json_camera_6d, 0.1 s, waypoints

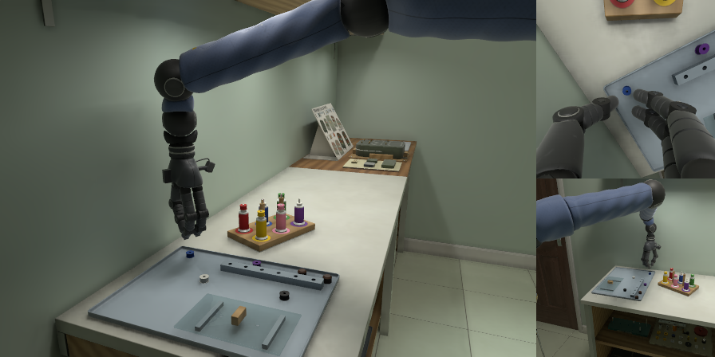R -199 120 980, 1 97 26, 61 20 -77, 22, tips 0 -23 177, 15 22 178, -15 22 178. Base. Camera 450, -1 -97 -26
{"arm": {"position": [-0.199, 0.120, 0.980], "rotation": [0.795, -0.166, 0.584, 0.607, 0.198, -0.770], "gripper": 0.022, "thumb": [0.000, -0.023, 0.177], "index": [0.015, 0.022, 0.178], "middle": [-0.015, 0.022, 0.178]}, "base": [0.000, 0.000, 0.000]}

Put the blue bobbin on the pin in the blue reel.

{"arm": {"position": [-0.199, 0.128, 0.983], "rotation": [0.762, -0.176, 0.623, 0.647, 0.203, -0.735], "gripper": 0.022, "thumb": [0.000, -0.023, 0.177], "index": [0.015, 0.021, 0.178], "middle": [-0.015, 0.022, 0.178]}, "base": [0.000, 0.001, 0.000]}
